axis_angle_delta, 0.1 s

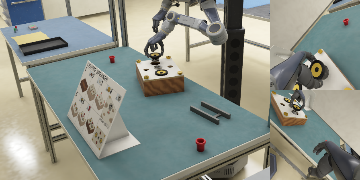R 339 -150 1002, 0 0 -100, 76 65 0, 50, tips 14 14 124, 23 79 125, 6 80 125, -10 40 66, -22 39 59. L 381 253 975, 0 0 -100, -99 -13 0, 65, tips 15 -6 124, 24 -86 125, 6 -86 125, -10 -42 56, -22 -42 51. Base. Camera 356 2092 1630, 8 -90 -43, -100 -5 -8

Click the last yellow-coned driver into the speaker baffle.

right position: 0.0 0.0 0.0
left position: 0.1 -0.1 -0.1; gripper: 5.1; thumb: 0.1 -2.1 -0.2; index: -0.1 1.0 -0.1; middle: 0.0 1.2 -0.2; ring: 0.0 0.0 0.0; little: 0.0 0.0 0.0
